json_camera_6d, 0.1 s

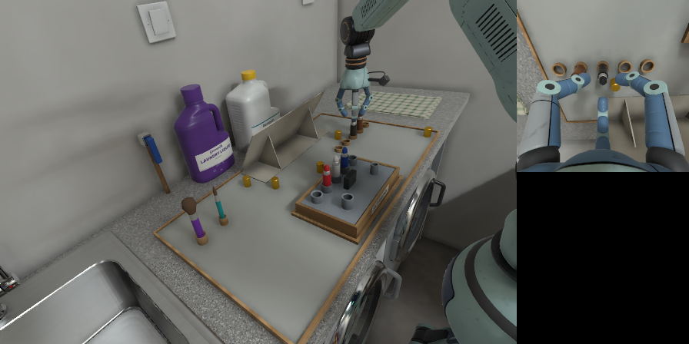R 316 -194 891, 15 83 54, -95 27 -16, 43, tips 0 -29 147, 25 15 146, -25 15 147. Base. Camera 475, -15 -82 -55
{"arm": {"position": [0.316, -0.194, 0.891], "rotation": [0.278, 0.488, -0.827, -0.949, 0.275, -0.157], "gripper": 0.043, "thumb": [0.000, -0.029, 0.147], "index": [0.025, 0.015, 0.146], "middle": [-0.025, 0.015, 0.147]}, "base": [0.000, 0.000, 0.000]}

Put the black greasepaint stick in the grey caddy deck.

{"arm": {"position": [0.318, -0.178, 0.901], "rotation": [0.278, 0.487, -0.828, -0.949, 0.275, -0.157], "gripper": 0.033, "thumb": [0.000, -0.023, 0.147], "index": [0.022, 0.013, 0.146], "middle": [-0.021, 0.013, 0.147]}, "base": [0.000, 0.000, 0.000]}
